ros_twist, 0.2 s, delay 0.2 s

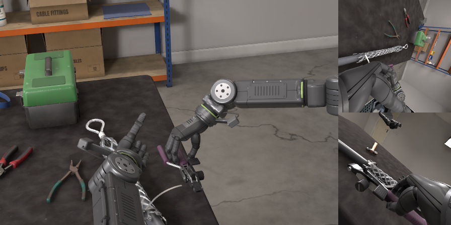R 655 -197 82, 5 22 -97, 59 78 21, 18, tips 13 23 104, 18 54 105, 3 53 105, -10 53 102, -23 51 91. L 620 18 277, 17 -91 38, -46 27 84, 81, tips 12 10 103, 18 -89 104, 4 -89 105, -10 -90 102, -23 -88 86. Camera -4 800 802, 51 -74 -44, -83 -56 -4

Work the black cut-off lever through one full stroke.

right_twist: {linear: {x: 0.035, y: 0.045, z: -0.059}, angular: {x: 0.00, y: 0.00, z: 0.00}}
right_gripper: {position: 0.003}
right_thumb: {thumb_x: 0.000, thumb_y: 0.000, thumb_z: 0.000}
right_index: {index_x: 0.000, index_y: 0.000, index_z: 0.000}
right_middle: {middle_x: 0.000, middle_y: 0.000, middle_z: 0.000}
right_ring: {ring_x: 0.000, ring_y: 0.000, ring_z: 0.000}
right_little: {little_x: 0.000, little_y: 0.000, little_z: 0.000}
left_twist: {linear: {x: 0.001, y: 0.001, z: 0.001}, angular: {x: 0.00, y: 0.00, z: 0.00}}
left_gripper: {position: 0.081}
left_thumb: {thumb_x: 0.000, thumb_y: 0.000, thumb_z: 0.000}
left_index: {index_x: 0.000, index_y: 0.000, index_z: 0.000}
left_middle: {middle_x: 0.000, middle_y: 0.000, middle_z: 0.000}
left_ring: {ring_x: 0.000, ring_y: 0.000, ring_z: 0.000}
left_little: {little_x: 0.000, little_y: 0.000, little_z: 0.000}
